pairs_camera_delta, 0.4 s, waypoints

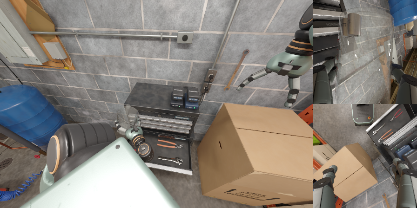R 404 -38 398, 0 74 68, -69 -49 53, 126, tips 0 -75 146, 12 74 147, -12 74 147. L -176 97 625, -54 -51 66, -81 11 -58, 106, tips 0 60 146, 12 -62 147, -12 -63 148. Camera 1583, 0 -73 -68

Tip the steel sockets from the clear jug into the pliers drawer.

R: position x=+0 y=+0 z=+0 | L: position x=+4 y=+74 z=+35 rotation rx=-10.8 ry=+1.9 rz=+13.3 grip=-15 thumb thumb_x=+0 thumb_y=-19 thumb_z=+2 index index_x=+0 index_y=+18 index_z=+2 middle middle_x=+0 middle_y=+12 middle_z=+2
